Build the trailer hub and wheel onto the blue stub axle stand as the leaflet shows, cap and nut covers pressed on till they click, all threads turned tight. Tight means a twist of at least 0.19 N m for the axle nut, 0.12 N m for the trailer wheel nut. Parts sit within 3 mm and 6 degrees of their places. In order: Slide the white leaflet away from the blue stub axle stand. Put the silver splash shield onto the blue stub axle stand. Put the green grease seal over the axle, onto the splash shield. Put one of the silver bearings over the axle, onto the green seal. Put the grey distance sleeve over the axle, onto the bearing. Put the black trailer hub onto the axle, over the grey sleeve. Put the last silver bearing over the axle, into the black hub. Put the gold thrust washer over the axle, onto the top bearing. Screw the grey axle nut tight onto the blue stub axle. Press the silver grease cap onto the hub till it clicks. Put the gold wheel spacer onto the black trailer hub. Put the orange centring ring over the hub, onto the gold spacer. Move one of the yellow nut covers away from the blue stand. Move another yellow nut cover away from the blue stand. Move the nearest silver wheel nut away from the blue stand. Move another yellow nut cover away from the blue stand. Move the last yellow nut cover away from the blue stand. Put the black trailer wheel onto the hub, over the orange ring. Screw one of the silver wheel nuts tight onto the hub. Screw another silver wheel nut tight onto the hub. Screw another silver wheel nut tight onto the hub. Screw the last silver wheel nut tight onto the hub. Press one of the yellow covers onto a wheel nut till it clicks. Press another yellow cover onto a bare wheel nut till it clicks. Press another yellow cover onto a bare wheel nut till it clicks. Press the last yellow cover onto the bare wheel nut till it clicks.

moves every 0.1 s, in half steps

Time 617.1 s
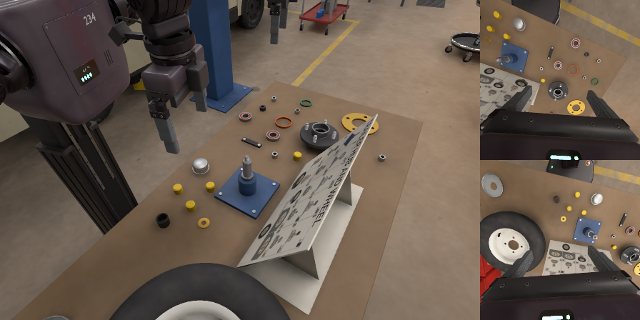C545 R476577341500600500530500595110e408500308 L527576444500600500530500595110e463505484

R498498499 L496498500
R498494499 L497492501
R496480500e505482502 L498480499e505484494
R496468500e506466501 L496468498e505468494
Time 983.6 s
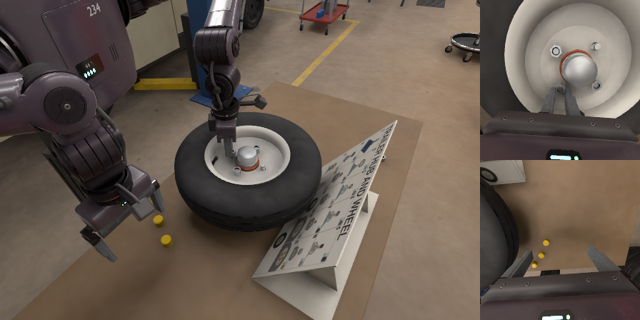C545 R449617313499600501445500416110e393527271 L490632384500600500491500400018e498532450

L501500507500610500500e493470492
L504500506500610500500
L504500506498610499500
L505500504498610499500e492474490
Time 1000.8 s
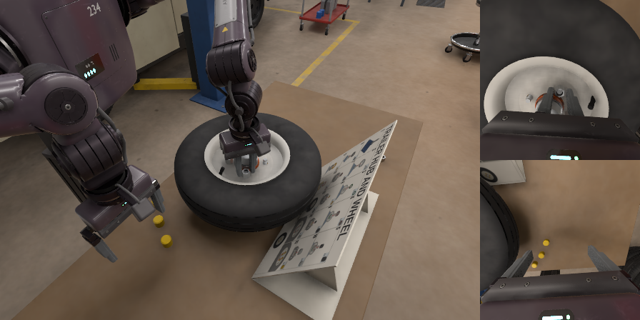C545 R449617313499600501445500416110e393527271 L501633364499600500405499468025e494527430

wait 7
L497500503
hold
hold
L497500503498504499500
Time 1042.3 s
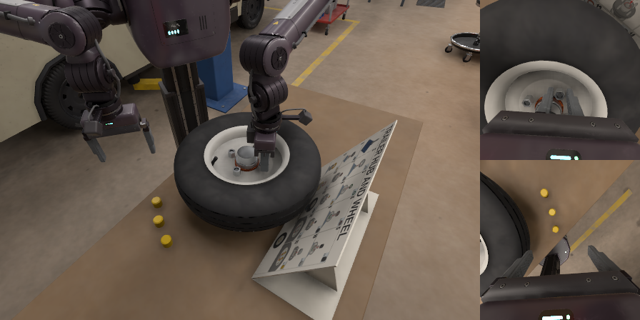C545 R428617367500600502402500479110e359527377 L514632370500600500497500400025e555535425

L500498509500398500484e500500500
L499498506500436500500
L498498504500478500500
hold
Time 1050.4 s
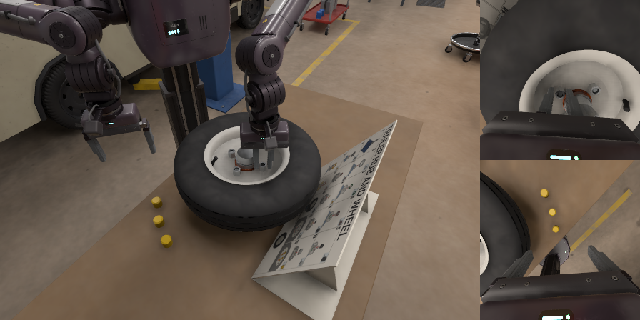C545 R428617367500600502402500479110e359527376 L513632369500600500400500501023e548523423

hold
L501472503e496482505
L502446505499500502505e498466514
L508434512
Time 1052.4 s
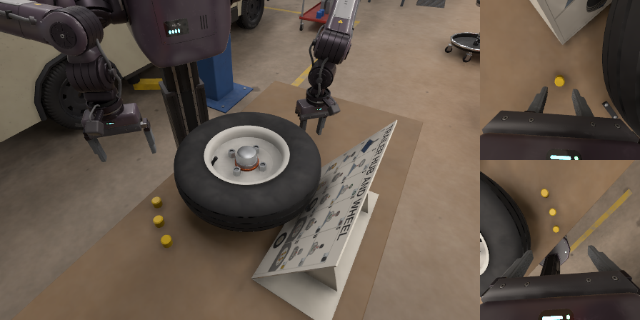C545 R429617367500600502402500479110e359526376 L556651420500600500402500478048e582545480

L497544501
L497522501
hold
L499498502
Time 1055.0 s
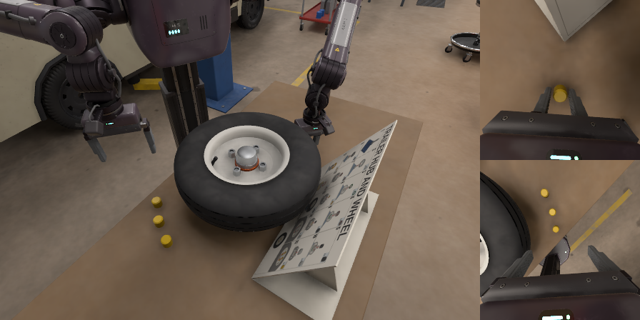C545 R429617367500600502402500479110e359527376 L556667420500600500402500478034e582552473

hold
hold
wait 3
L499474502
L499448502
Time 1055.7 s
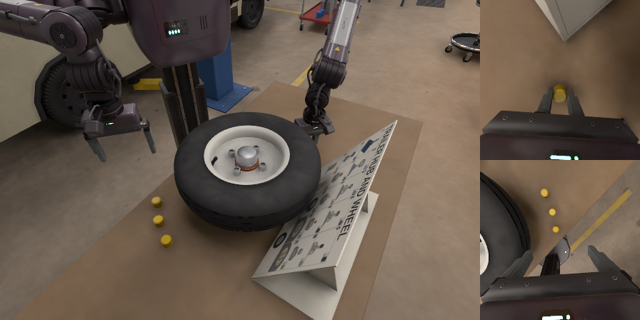C545 R429617367500600502402500479110e359527376 L556665420500600499402500478026e582551474

L497426501
L497412503
L496402500500504500500
L493398497502508501500
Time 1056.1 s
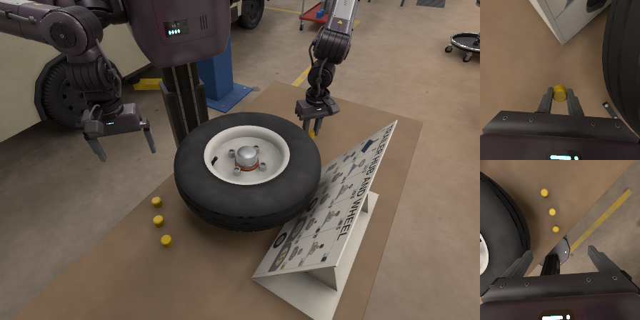C545 R429617367500600502402500479110e359527376 L556647420500600499402500480026e582546482

L483394490502514501500
L469392482502518501500e495450478
L450400469500518500500e489428451
L437410459501518498500e481414430
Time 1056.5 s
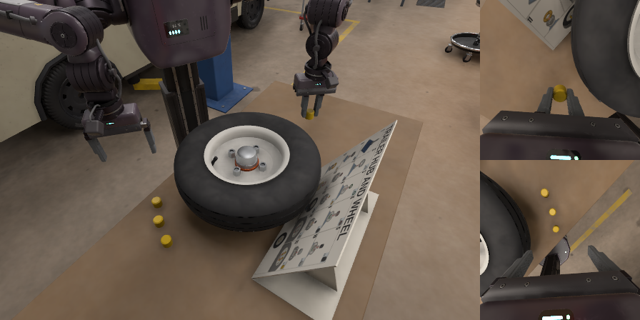C545 R429617367500600501402500479110e359527376 L549624415500600499400499491026e581536479

L425426448503520499500e474418416
L415442444502520501500e460426408
L409458439500520500500e452432406
L407472438499520502500e447452404
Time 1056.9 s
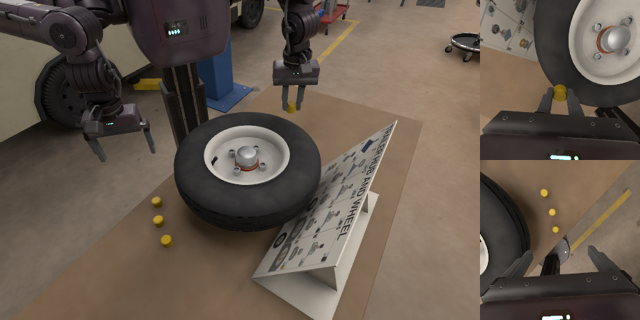C545 R429617367500600502402500479110e359526376 L531611403500600500400500506026e573519460

L405490438499518502500
L409508439499518502500
L426528451499516502500
L448542465497512501500
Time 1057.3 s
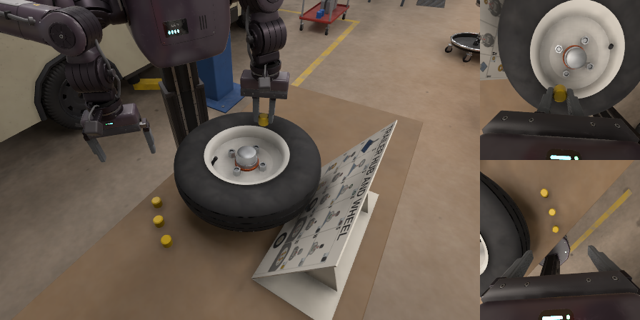C545 R428617367500600502402500479110e359526376 L512613390500600500402500520026e561516439

L474554484498508499500
L494560499
L502554505
L503542503
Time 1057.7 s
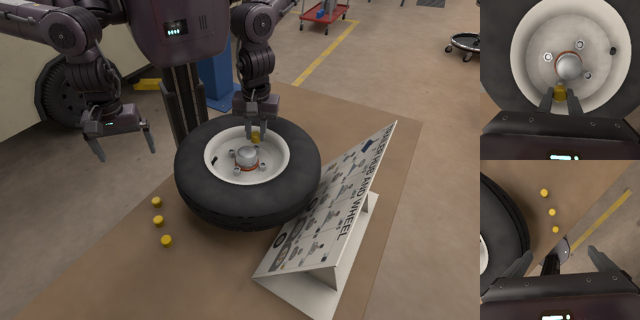C545 R428617367500600502402500479110e359526376 L508624387500600500403500523026e558523432

L502522501
L499506502
hold
hold
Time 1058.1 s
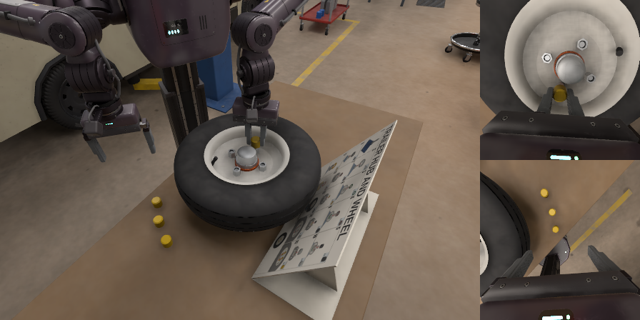C545 R428617367500600502402500479110e359526376 L509628387500600500403500523026e558525431

hold
hold
L503498503
L505498504
hold
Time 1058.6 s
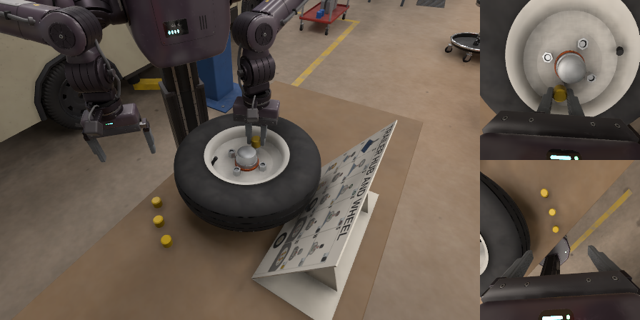C545 R428617367500600502402500479110e359526376 L509628387500600500403500523026e559525431

hold
hold
L499504502
L499510502
L499514502
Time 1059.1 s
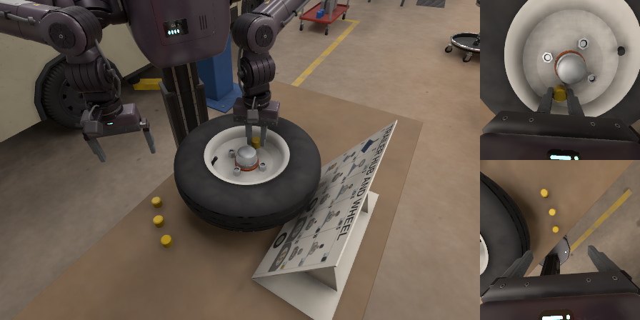C545 R428617367500600502402500479110e359526376 L509629387500600500403500523026e559525431

L501516503
L500518504
L501518503
L501512503
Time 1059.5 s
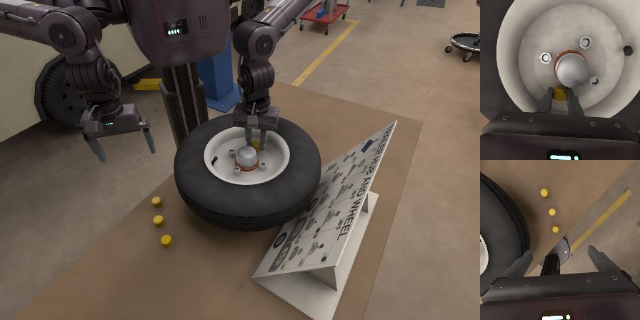C545 R428617367500600502402500479110e359526376 L509633387500600500403500523026e558527430

L501508503
L501508503
L501508503
L501514503
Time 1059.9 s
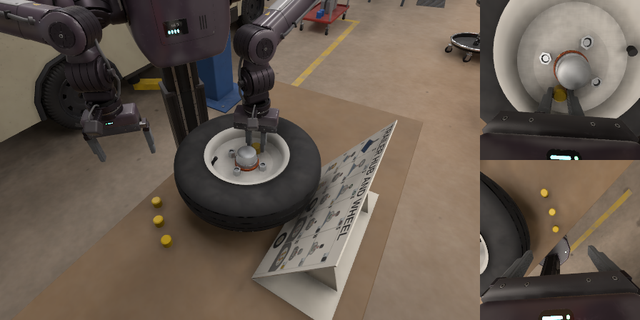C545 R428617367500600501402500479110e359526376 L509634387500600500403500523026e558528429

L501518503499502502500
hold
hold
hold
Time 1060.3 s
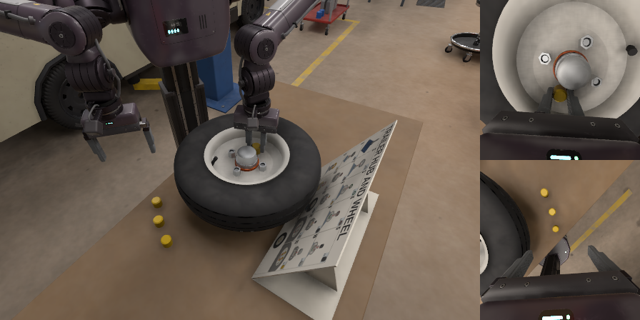C545 R428617367500600501402500479110e359526376 L509634387499600499403500524026e559529429

L501506503
L501498503
L501496503
hold
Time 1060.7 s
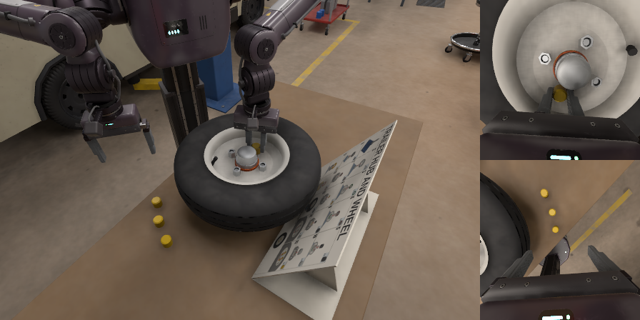C545 R428617367500600502402500479110e359527376 L509634387499600499403500524026e559529430

hold
L501496503500500500512
hold
hold
hold
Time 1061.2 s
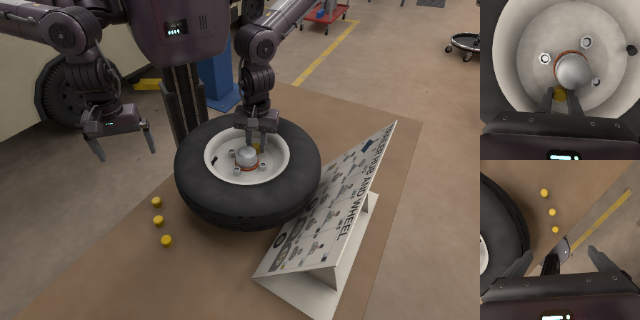C545 R428617367500600502402500479110e359526376 L509634387500600499403500524032e559528430

hold
hold
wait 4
L498500504
hold
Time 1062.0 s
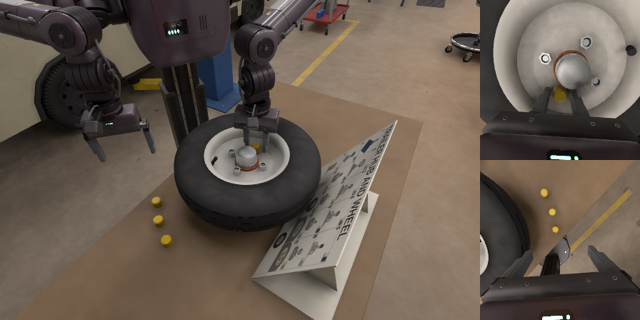C545 R428617367500600502402500479110e359526376 L509634387500600499403500524038e559528430

hold
hold
R507518503500514500460 L501474503
R514540502500530500460 L501446503
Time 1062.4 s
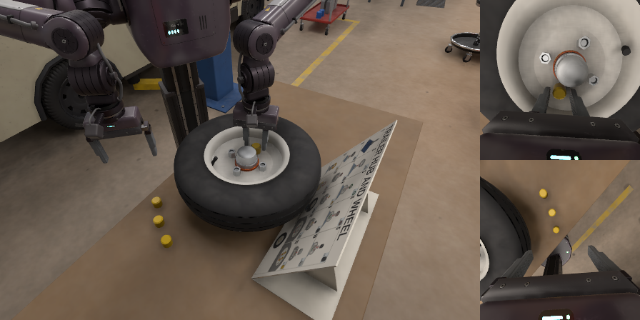C545 R429620367500600502401500486110e360527376 L508630387499600499403500524038e559527430

R517568501500548500460e532522468 L505428504
R517588501500562500500e527550464 L510424511
R514598502500566500500e526572466 L530432531
R512598503497566501460e527570470 L549446553
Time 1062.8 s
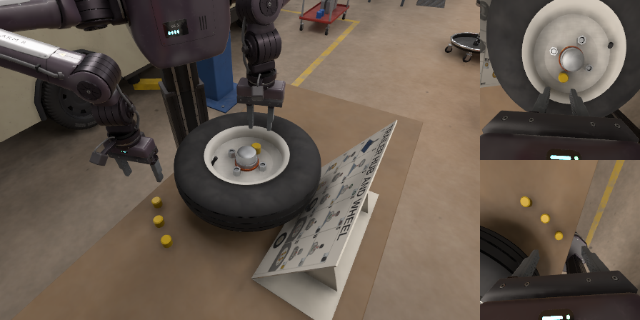C545 R433639366500600502405500531077e366536369 L513615391500600499403500524038e562519438

R509586504497554501463e515562481 L569466571
R505570504498536499500e512552488 L581484583
R501552503498518499500e510532492 L584504586
R499534502e509516491 L582520585
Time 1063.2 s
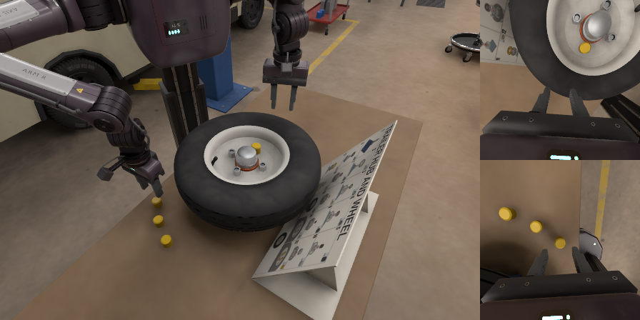C545 R434654367501600501415500553047e369547365 L530613409499600499403500524038e574520461

R499516502 L577540578
R499504502500500500500 L570560569
L552576554
R500500500 L536580538
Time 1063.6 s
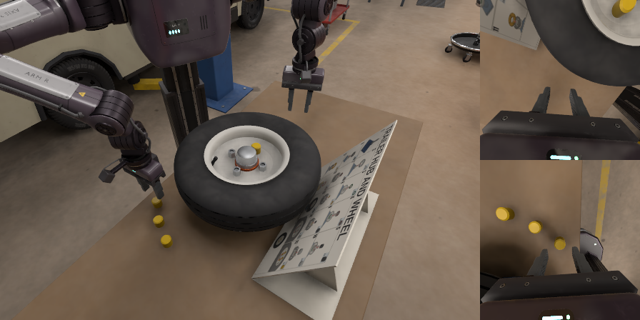C545 R434655367500600501415500553047e370548365 L544627422499600499403499524038e580531480

L519566522e506538507
L505544509e504526495
L499522502
L499506502
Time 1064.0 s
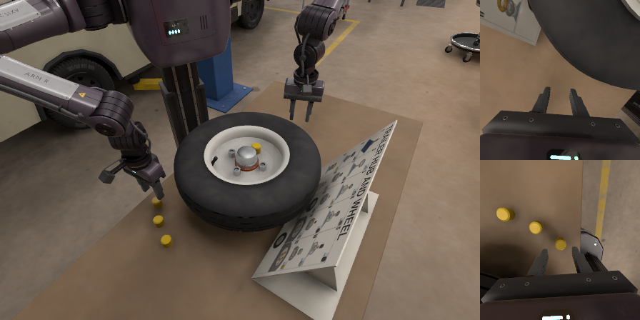C545 R434655366501600501415500553047e370548365 L546636424499600499403500524038e582537481

hold
hold
hold
hold
L498498499
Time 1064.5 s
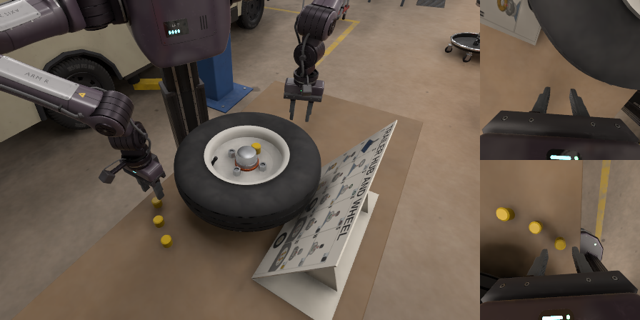C545 R434655366501600501415500553047e370548365 L546636424500600499403500524038e582537482

hold
L497498501
hold
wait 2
R497516501
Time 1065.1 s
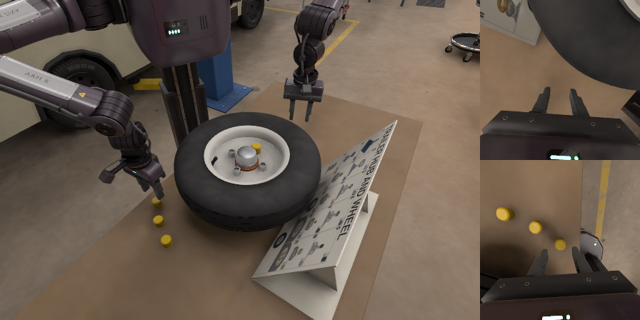C545 R434655366501600501415500553047e370548365 L545636424500600499403500524038e582537481

R497534501500502500500
R497540501
R499538502e505530498
R499532502e500528500
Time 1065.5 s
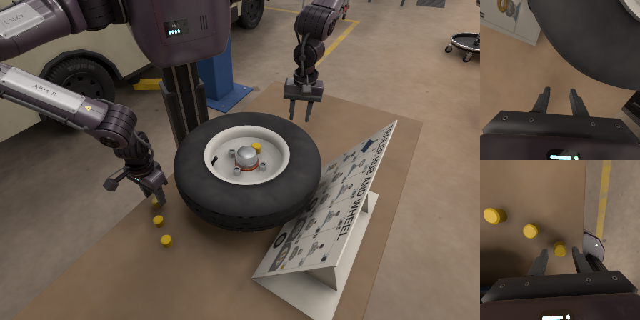C545 R434663366500600501415500553047e372552364 L545636423500600499403500524038e582537481

R497526503 L499498502
R499514502
hold
hold
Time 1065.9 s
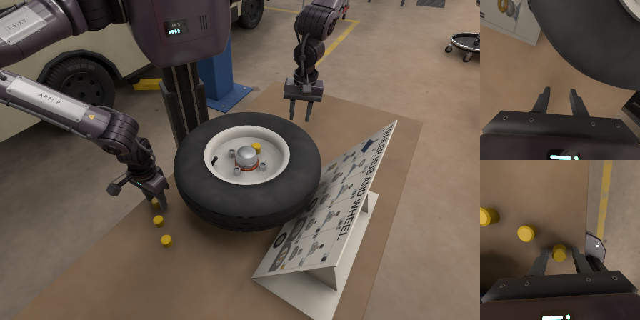C545 R434667367500600501415500553047e372555364 L545636423500600499403500524038e582537481

R500498500500500500468
hold
R497498501
hold
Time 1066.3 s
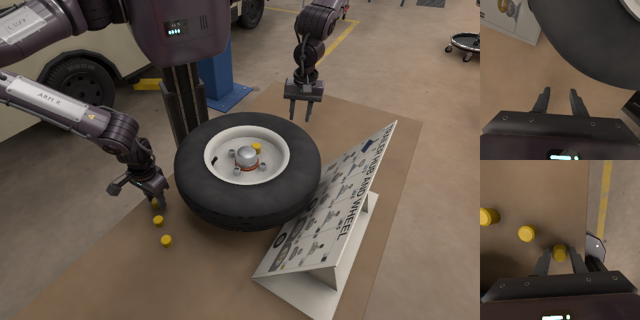C545 R433667366500600501415500553031e372555364 L545636423500600499403500524038e582537481

hold
hold
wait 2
R499474502
R499446502
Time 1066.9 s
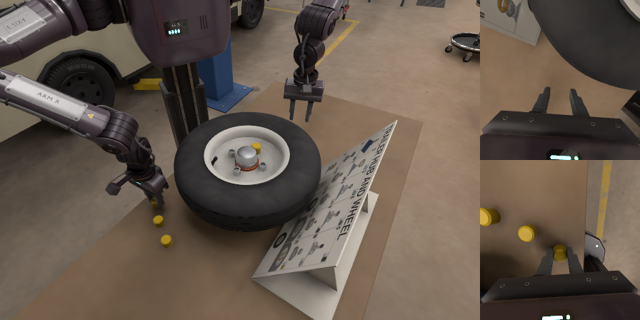C545 R433665366500600501415500553027e371554365 L545636423500600499403500524038e582537481

R501424503
R501410503
R504396502
R511388500e493458506
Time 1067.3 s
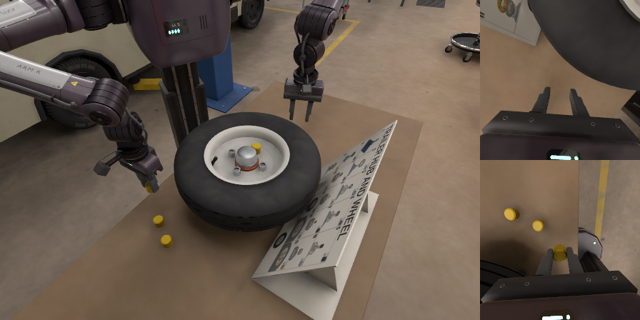C545 R434646366501600501415500553027e366547367 L545636424500600499403500524038e582537481

R526388501e511446494
R540390503500500500500e534426489
R560398503e558404484
R576410501e575406484
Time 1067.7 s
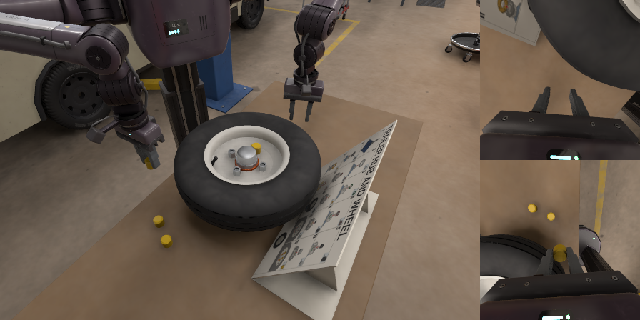C545 R441625366501600500415501553026e372532366 L545636423500600499403500524038e582537481

R591428502502502501500e592418485
R602446502e605438486
R611466502
R616484502
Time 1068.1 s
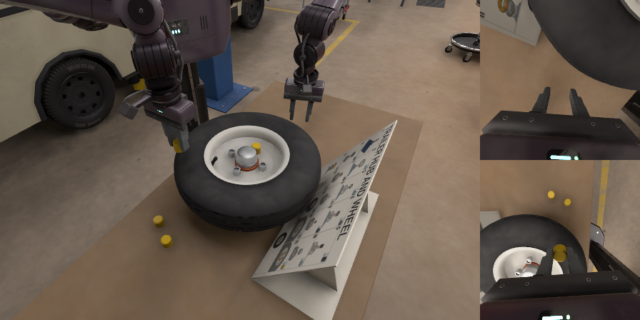C545 R465610366500600501416500554026e394518363 L546636424500600499403500524038e582537481

R616502502
R612516500
R596528502e601514504
R572538502
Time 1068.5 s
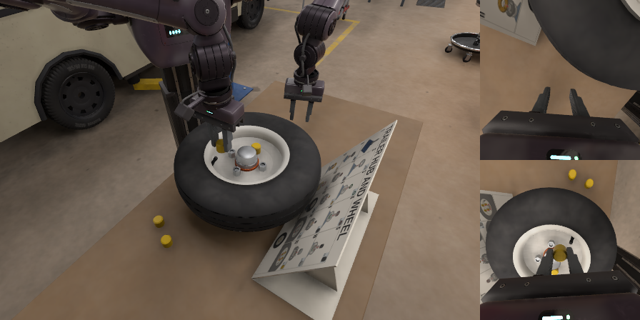C545 R489613367500600502416499554026e419519362 L546636423500600499403500524038e582537481

R539550500
R510558498
R496554498
R496542500
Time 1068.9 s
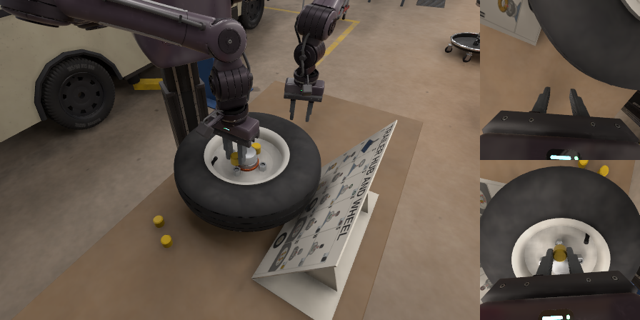C545 R495624367501600501416500554026e426526361 L546636424500600499403500524038e582537481

R496522500
hold
hold
hold
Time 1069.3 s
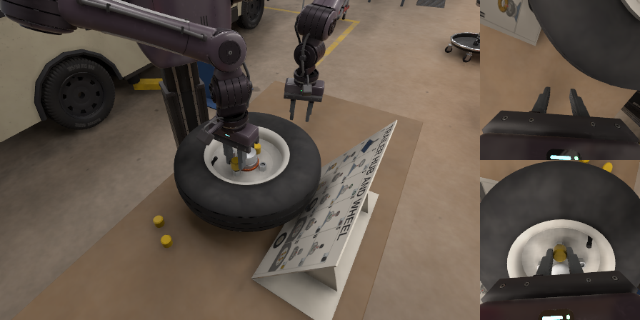C545 R495627367501600501416500554026e426527361 L546636424499600499403500524038e582537481

hold
R497500501
R497500501
R496500500
hold
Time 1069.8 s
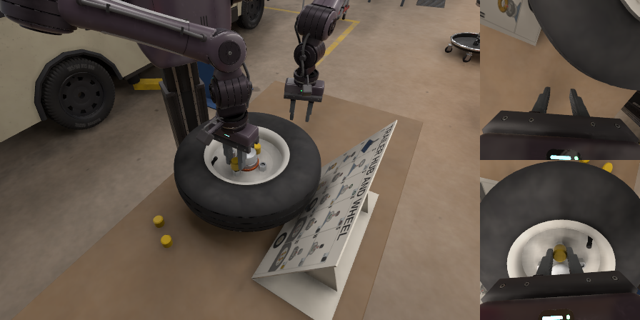C545 R495627366501600501416500554026e426527361 L546636424499600499403500524038e582537481

hold
hold
R500502500
R503508499
R501512498
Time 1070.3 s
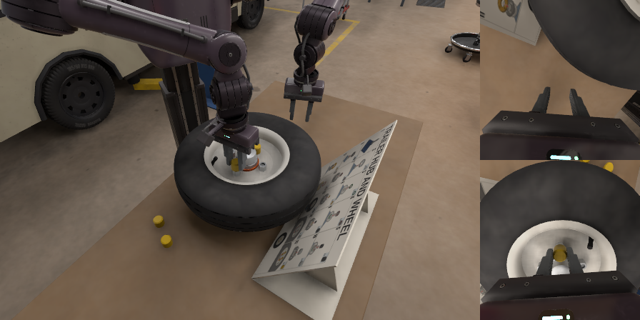C545 R495628366501600501416500554026e427528361 L546636424499600499403500524038e582537481

R498514499
R497518501
R497524501
R497526501
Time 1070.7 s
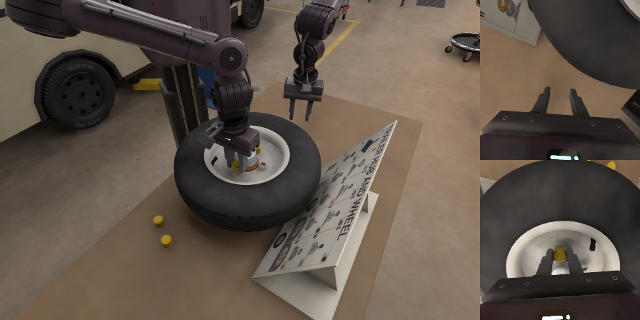C545 R495630366501600501416500554027e427529361 L545635424500600499403500524038e582537481

R497528503
R497528503
R497530503
R498532504
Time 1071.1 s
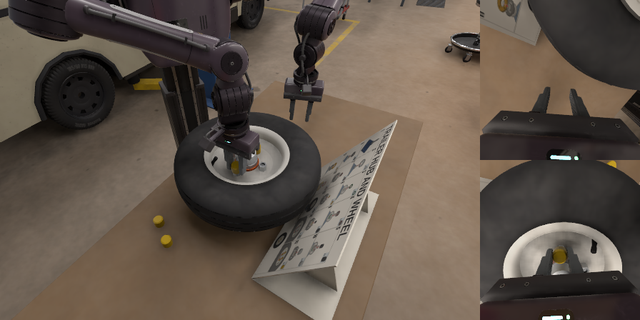C545 R495632366500600501416499554027e428531361 L545636424500600499403500524038e582537481

R499528502
R500518500
hold
hold
